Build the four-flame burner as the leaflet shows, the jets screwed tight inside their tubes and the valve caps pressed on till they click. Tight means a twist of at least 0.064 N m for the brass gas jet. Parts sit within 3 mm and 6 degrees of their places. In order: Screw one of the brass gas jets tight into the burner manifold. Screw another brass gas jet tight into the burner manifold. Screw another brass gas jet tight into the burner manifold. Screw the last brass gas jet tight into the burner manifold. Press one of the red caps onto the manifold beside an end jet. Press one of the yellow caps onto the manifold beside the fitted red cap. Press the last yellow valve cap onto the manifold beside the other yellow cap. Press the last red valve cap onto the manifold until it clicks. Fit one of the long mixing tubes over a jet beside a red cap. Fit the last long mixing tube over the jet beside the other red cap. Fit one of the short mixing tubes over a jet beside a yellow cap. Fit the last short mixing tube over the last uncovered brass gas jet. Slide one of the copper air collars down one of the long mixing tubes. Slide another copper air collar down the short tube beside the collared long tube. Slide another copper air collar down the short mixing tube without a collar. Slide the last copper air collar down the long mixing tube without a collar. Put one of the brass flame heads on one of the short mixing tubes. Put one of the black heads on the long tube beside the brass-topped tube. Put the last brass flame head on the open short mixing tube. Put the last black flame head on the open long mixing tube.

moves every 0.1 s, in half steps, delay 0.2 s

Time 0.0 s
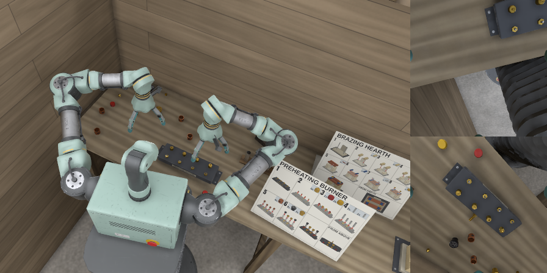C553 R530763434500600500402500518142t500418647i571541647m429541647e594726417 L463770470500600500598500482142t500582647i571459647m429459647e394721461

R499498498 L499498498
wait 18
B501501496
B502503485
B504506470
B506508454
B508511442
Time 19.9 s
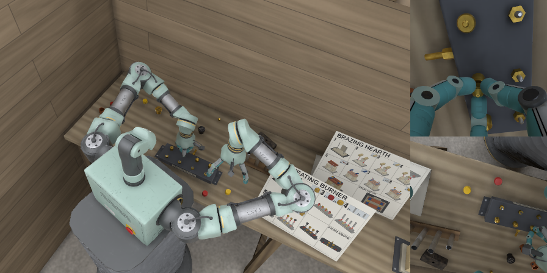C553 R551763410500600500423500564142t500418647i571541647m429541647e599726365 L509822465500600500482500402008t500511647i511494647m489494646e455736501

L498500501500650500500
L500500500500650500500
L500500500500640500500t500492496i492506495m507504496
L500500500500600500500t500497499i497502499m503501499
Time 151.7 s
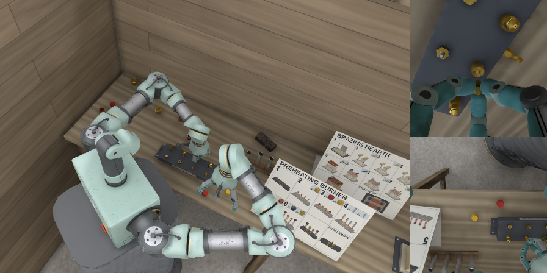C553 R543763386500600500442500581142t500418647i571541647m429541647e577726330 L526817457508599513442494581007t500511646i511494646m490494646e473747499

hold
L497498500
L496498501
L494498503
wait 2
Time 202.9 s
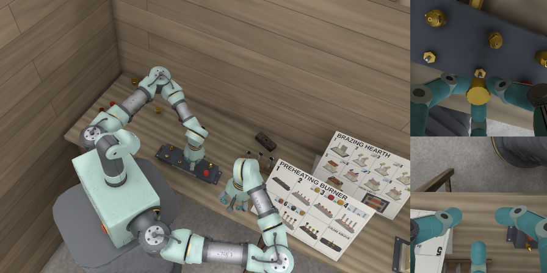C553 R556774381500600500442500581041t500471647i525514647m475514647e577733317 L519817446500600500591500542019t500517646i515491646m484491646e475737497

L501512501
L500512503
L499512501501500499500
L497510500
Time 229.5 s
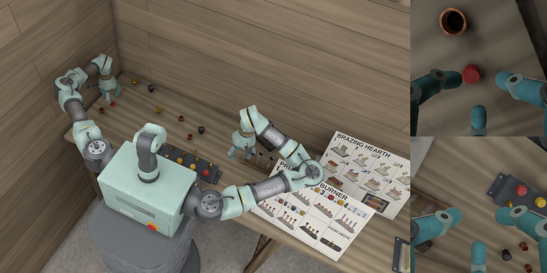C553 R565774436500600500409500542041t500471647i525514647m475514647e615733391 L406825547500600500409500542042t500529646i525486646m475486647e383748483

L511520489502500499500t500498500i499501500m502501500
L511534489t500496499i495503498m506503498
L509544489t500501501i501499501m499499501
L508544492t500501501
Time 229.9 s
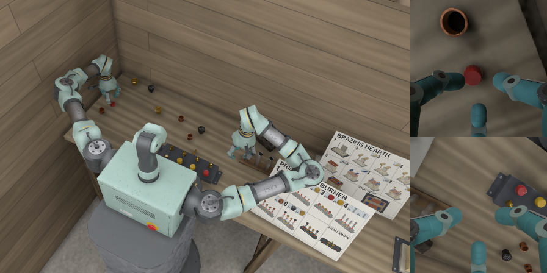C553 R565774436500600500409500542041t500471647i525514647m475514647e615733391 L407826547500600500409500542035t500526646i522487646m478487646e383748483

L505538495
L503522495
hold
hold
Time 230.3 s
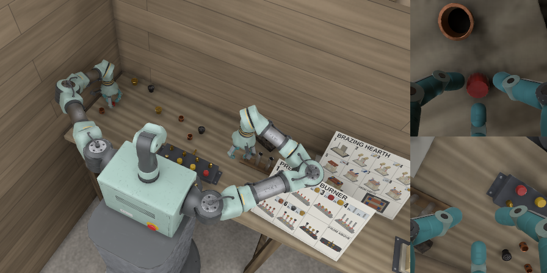C553 R565774436500600500409500542041t500471647i525514647m475514647e615733391 L408834546500600500409500542036t500526647i522487646m478487646e383752483

Lt500495500i497502500m503502500
Lt500494500i496502500m504502500
Lt500494500i496503500m504503500
Lt500494500i496503500m504503500
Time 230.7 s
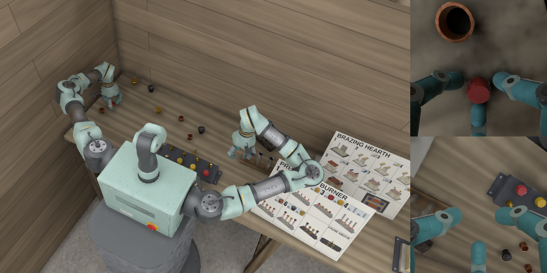C553 R565774436500600500409500542041t500471647i525514647m475514647e615733391 L408836546500600500409500542036t500526647i522487646m477487647e383753483

Lt500494500i496502500m504502500
Lt500494500i496502500m505502500
Lt500497498i496502498m504502498
Lt500492495i489507494m511507494
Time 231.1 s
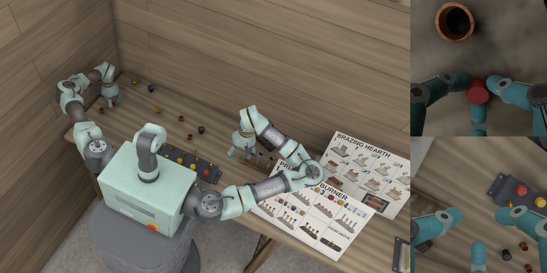C553 R565774436500600500409500542041t500471647i525514647m475514647e615733391 L408836546500600500409500542024t500518647i518490647m482490647e383753483

Lt500486492i482511489m518511489
Lt500485492i481511489m519511489
Lt500486493i482510490
hold
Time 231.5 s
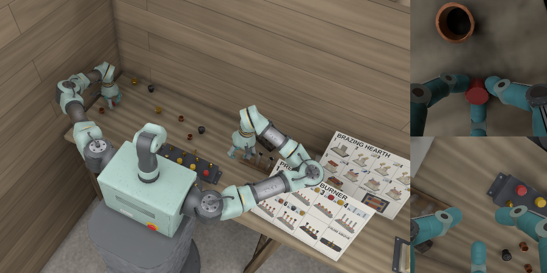C553 R565774436500600500409500542041t500471647i525514647m475514647e615733391 L408836545500600500409500542020t500517646i517491646m483490646e383753483

hold
L503480497
L510464497500502500500
L536450496500508500500
L568448491500514500500
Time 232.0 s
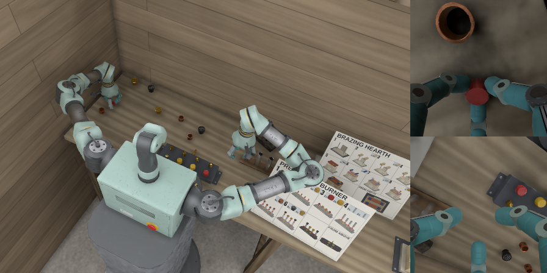C553 R565774436500600500409500542041t500471647i525514647m475514647e615733391 L408835545500600500409500542019t500516646i516491646m484490646e383753483

L601446482500520500500
L619446471500524500500
L625446459500526500500
L624448446500528500500
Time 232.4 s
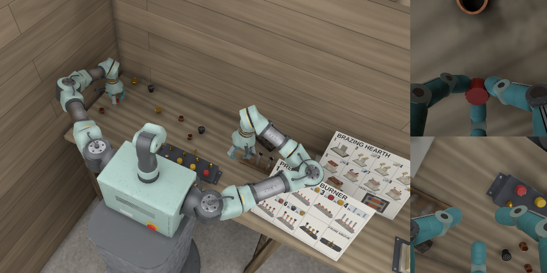C553 R564774436500600500409500542041t500471647i525514647m475514647e615733391 L417828545500600500412500548019t500516646i516491646m484490646e385749484

L619452435500528500500
L617456428500528500500i482509490m518512489e541472520
L612462419500526500500
L611464413499526498500
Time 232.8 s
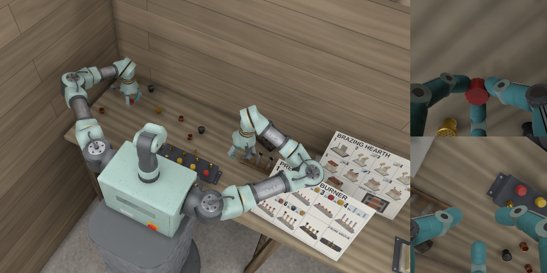C553 R565774436500600500409500542041t500471647i525514647m475514647e615733391 L435820539500600500420500559019t500516646i516491646m484490646e390744487

L605468406498526499500
L602472403498528499500
L596476396500528500500
L593480393500528500500
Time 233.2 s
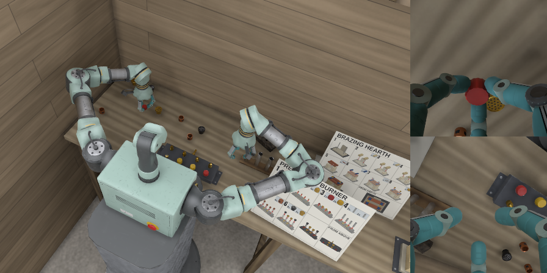C553 R565774436500600500409500542041t500471647i525514647m475514647e615733391 L456813524500600501431500572019t500516646i516491646m483491646e395740489

L585484387500526500500
L581490382498526501500
L574496378498526499500
L566502373498528499500e575504516
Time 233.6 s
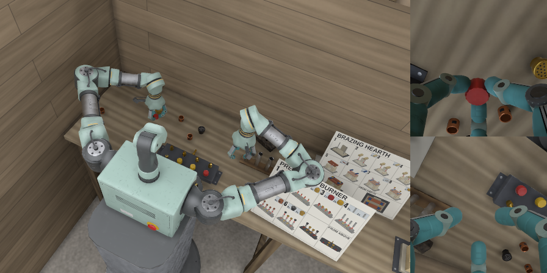C553 R565774436500600500409500542041t500471647i525514647m475514647e615733391 L472810506500600501444499583019t500516646i516491646m483491646e404739492

L555510370499528498500e577506514
L546518369500528500500
L532526369500526500500
L522530378500524500500
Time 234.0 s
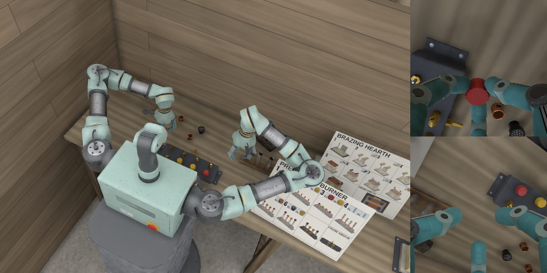C553 R565774436500600500409500542041t500471647i525514647m475514647e615733391 L484810486500600500457500590019t500516646i516491646m483491646e415739495

L509528398498520499500
L502522425498514499500
L496514457498508499500
L497506480
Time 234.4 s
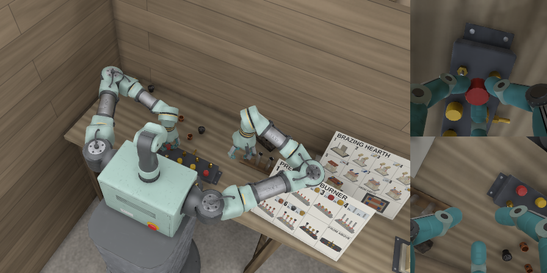C553 R565774436500600500409500542041t500471647i525514647m475514647e615733391 L489815465500600501471499596019t500516646i516491646m483491646e428743497

hold
hold
hold
hold
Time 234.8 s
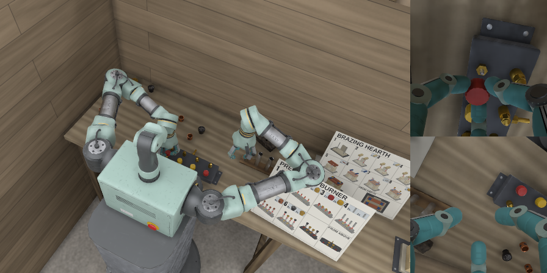C553 R565774436500600500409500542041t500471647i525514647m475514647e615733391 L489817460501600500474500597019t500516646i516491646m483491646e430745497

hold
L496500501
hold
hold
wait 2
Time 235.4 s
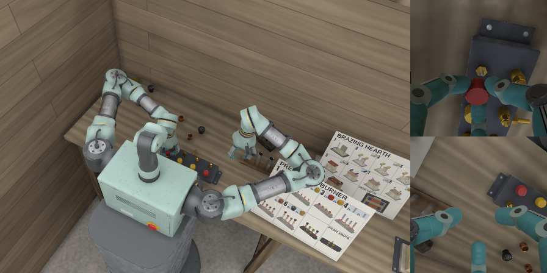C553 R565774436500600500409500542041t500471647i525514647m475514647e615733391 L489818460501600500474501597019t500516646i516491646m483491646e430745497

L496500499
L494502502
L493506504
L493508506501500498500
L493510506
L493510504
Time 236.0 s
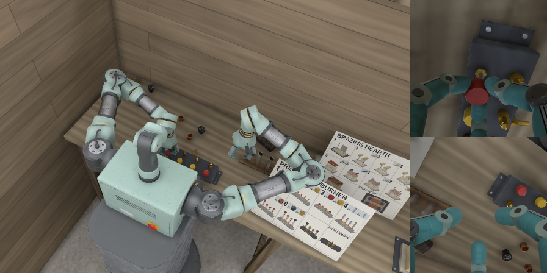C553 R565774436500600500409500542041t500471647i525514647m475514647e615733391 L488819461501600500474501597019t500516646i516491646m483491646e429746497

L494510502
L498510501
L500512500
L499512498
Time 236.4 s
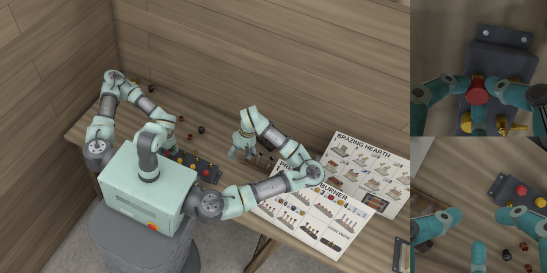C553 R565774436500600500409500542041t500471647i525514647m475514647e615733391 L487821462502600500474500597019t500516646i516491646m483491646e428747497

L498512499
L498510499
L498510499t500487494i482509490m519511488
L498508499
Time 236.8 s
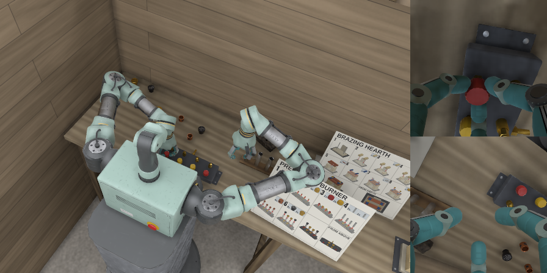C553 R565774436500600500409500542041t500471647i525514647m475514647e615733391 L487823462501600500474500597019t500516646i516491646m483491646e428749497

L498508499
hold
hold
hold
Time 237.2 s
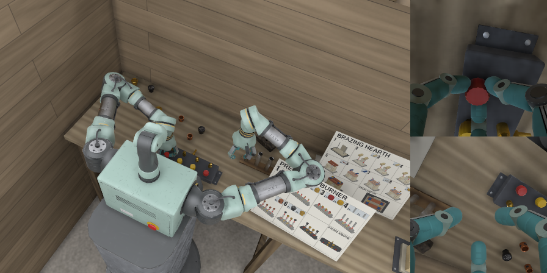C553 R565774436500600500409500542041t500471647i525514647m475514647e615733391 L487824462502600500474500597019t500516646i516491646m484491646e428750496

L498504499
L498508499
L498510499
L498512499
L498512499
L498510499
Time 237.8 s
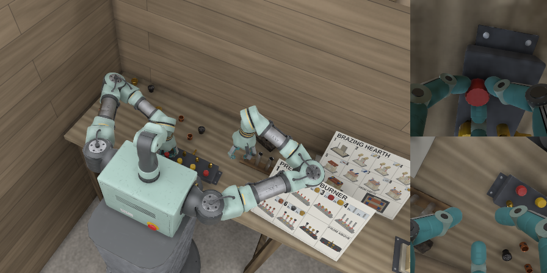C553 R565774436500600500409500542041t500471647i525514647m475514647e615733391 L487825462502600500474500597019t500516646i516491645m484491645e428751496

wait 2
L498504499
L498500499
L498496499
L498494499
L498494499
